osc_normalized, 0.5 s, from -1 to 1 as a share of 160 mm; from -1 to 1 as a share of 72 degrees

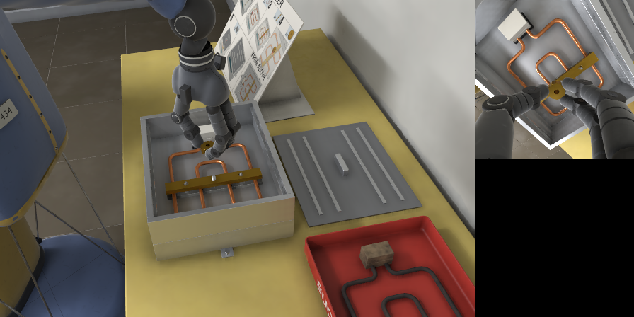R 629 -152 981, 0 1 -100, 90 -44 -1, 18, tips 0 -21 176, 15 21 177, -15 19 178. Camera 795 -887 1580, -11 75 -65, 99 10 -5

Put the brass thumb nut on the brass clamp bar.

[0.033, -0.072, -0.170, -0.002, 0.005, 0.029, 0.96, 0.000, 0.000, 0.000, 0.000, 0.000, 0.000, 0.000, 0.000, 0.000]
